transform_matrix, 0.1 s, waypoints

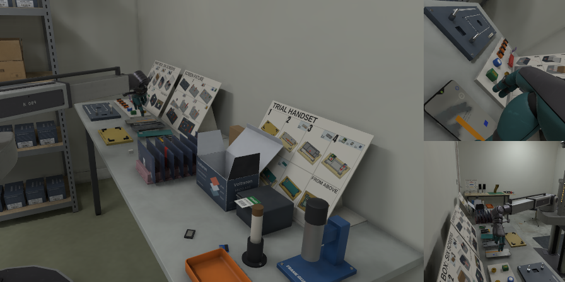R 558 682 869, 15 16 -98, -29 95 11, 81, tips 15 -1 122, 23 96 121, 6 96 123, -9 32 79, -18 32 71. Base. Camera 645 -1088 1345, 16 92 -35, 99 -16 2
matrix: -0.944 -0.293 0.150 0.558 -0.269 0.949 0.162 0.682 -0.190 0.112 -0.975 0.869; gripper: 0.081; thumb: 0.015 -0.001 0.122; index: 0.023 0.096 0.121; middle: 0.006 0.096 0.123; ring: -0.009 0.032 0.079; little: -0.018 0.032 0.071
base: 0.000 0.000 0.000

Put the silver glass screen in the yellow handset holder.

matrix: -0.956 -0.287 0.056 0.558 -0.285 0.958 0.037 0.683 -0.064 0.020 -0.998 0.848; thumb: 0.015 0.000 0.122; index: 0.023 0.095 0.121; ring: -0.009 0.031 0.078
